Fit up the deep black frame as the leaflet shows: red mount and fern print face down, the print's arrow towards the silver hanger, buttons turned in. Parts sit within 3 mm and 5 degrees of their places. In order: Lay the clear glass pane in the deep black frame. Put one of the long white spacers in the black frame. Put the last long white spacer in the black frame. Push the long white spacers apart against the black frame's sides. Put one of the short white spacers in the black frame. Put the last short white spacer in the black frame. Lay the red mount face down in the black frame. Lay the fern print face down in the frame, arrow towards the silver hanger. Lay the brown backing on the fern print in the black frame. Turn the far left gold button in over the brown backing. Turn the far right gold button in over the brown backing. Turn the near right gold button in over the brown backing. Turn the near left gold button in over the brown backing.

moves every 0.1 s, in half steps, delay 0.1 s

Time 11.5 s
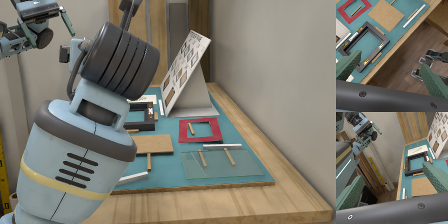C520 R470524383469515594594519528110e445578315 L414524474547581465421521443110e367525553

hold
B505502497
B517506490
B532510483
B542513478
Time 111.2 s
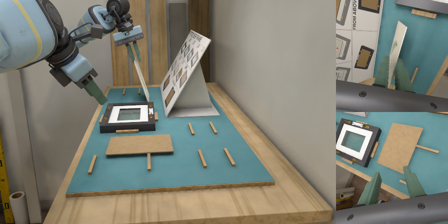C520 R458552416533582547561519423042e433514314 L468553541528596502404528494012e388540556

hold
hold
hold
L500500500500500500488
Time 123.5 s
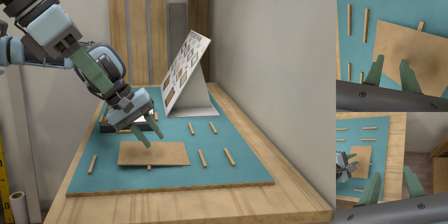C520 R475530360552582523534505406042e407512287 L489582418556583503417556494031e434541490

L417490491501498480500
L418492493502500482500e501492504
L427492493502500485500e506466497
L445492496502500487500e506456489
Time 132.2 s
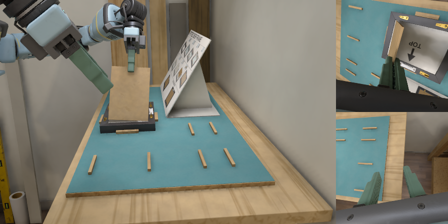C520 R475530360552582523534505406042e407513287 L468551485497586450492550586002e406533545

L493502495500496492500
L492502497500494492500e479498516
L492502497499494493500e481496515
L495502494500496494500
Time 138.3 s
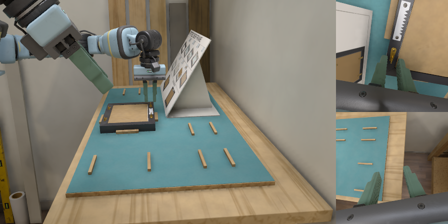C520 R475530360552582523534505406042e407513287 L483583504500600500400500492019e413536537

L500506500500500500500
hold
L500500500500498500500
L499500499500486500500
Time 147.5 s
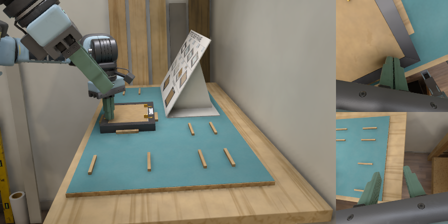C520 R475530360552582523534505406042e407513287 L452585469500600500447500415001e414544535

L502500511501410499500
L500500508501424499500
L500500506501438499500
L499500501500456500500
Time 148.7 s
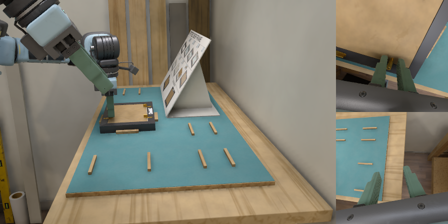C520 R475530360552582523534505406042e407513287 L452583472500600500518500402019e412544537

L490488533500572500500e477474529
L486500542499590501500e469490531
L486502545499598501500
L486500545499602501500
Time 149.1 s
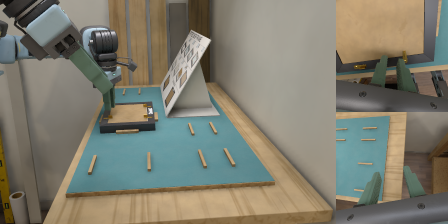C520 R475530360552582523534505406042e407513287 L450580480500600500464500407019e408538542

L486500545499602501500
L486498545499600501500
L486500542499594501500
L490504533500580500500
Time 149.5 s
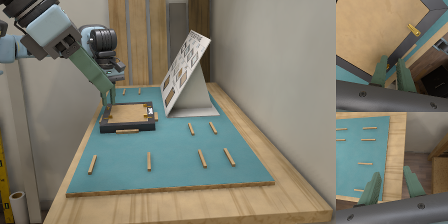C520 R475530360552582523534505406042e407513287 L447580489500600500410500455019e400538549

L493508525500560500500
L495522515500534500500
L497532505501514501481
L499524501
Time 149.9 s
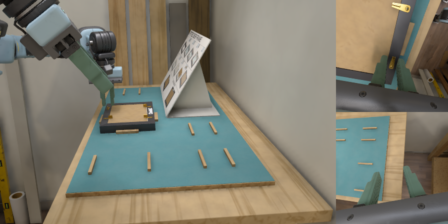C520 R475530360552582523534505406042e407512287 L446583494500600500400500491018e395538552

L501508499500500500500
hold
L503504500500498500500
L504504502500486500500e501492501
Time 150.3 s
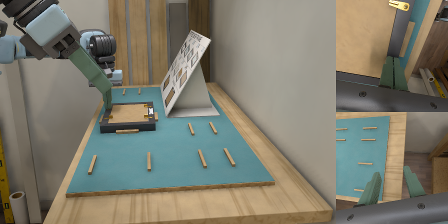C520 R475530360552582523534505406042e407512287 L445585494500600500400500491001e395539552

L507504502500470500500
L510504505500450500500
L512504505501434499500
L512504508501418499500
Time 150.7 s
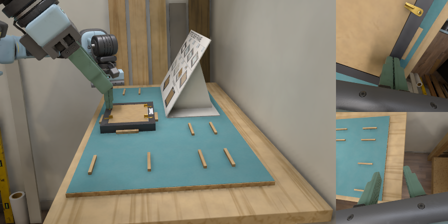C520 R475530360552582523534505406042e407513287 L447585494499600500406500466001e396538552

L512504511501408499500
L511504512501404499500
L508504512501402499500
L504504513501404499500
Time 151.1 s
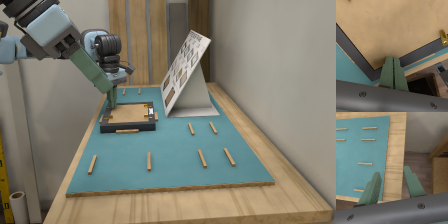C520 R475530360552582523534505406042e407513287 L449585496500600500446500416001e396539551

L502504511501408499500e493498504
L500504508500420500500e493496504
L500504506500436500500
L499504501500454500500
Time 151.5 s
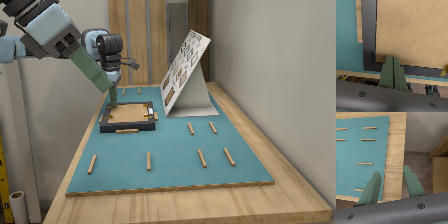C520 R475530360552582523534505406042e407512287 L450585499500600500504500400001e395539552

L499504499500470500519
L499504499500484500500
hold
hold
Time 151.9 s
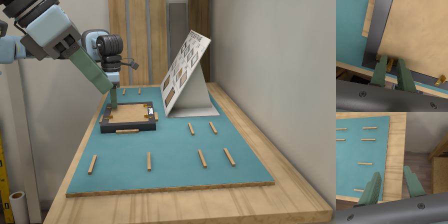C520 R475530360552582523534505406042e407513287 L450585499500600500521500402019e394539552

L500496500500498500500
L500486500
L501476499
L501474499
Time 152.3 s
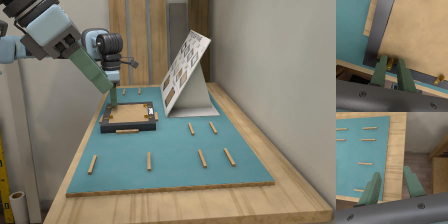C520 R475530360552582523534505406042e407512287 L450583499500600500522500402019e394539552

L500480500
L500490500
L500496500
hold
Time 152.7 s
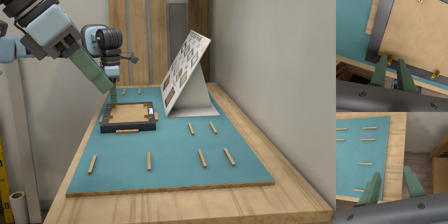C520 R475530360552582523534505406042e407512287 L450580499500600500522500402019e395538552

hold
L506482492500502492507
L512466484501506483525
L517464480501508477500
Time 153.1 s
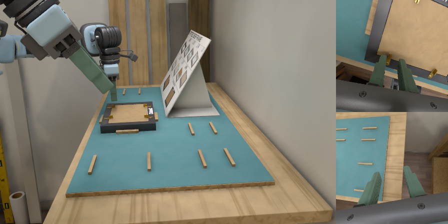C520 R475530360552582523534505406042e407513287 L451577498504600500521500402029e395537552

L518470478501508477527
L517476477501508477500
L518478476503508476524
L520480477504508475500
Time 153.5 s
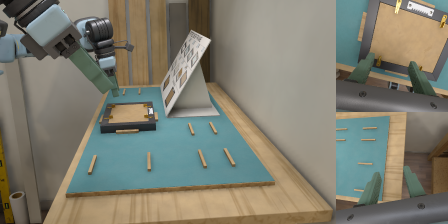C520 R475530360552582523534505406042e407512287 L454571493521598501515498401071e396535552

L518482478504508475522
L518484478503508476500
L518484478504508478500e506492497
L518484481506508476500
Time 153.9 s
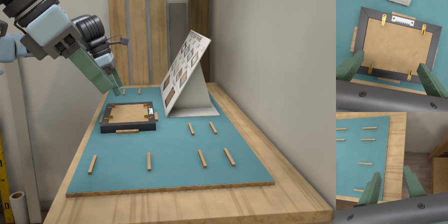C520 R475530360552582523534505406042e407512287 L458567488538592502508498400100e397535551

L515486484504506478500
L509492489501504486500
L503498497500502494500
L500500500
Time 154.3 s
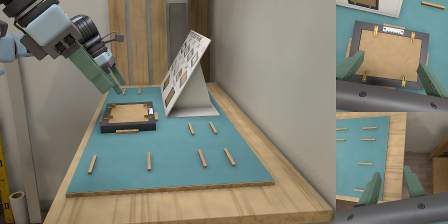C520 R475530360552582523534505406042e407513287 L461565485550587502504500400100e397534551

L500500500
hold
hold
hold
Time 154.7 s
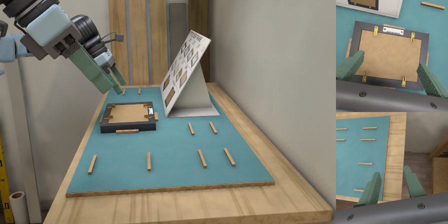C520 R475530360552582523534505406042e407513287 L461565485550586502504500400100e397535551

hold
hold
hold
hold
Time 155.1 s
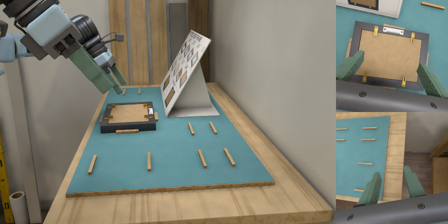C520 R475530360552582523534505406042e407513287 L461565486550586502504500400100e397535551

done
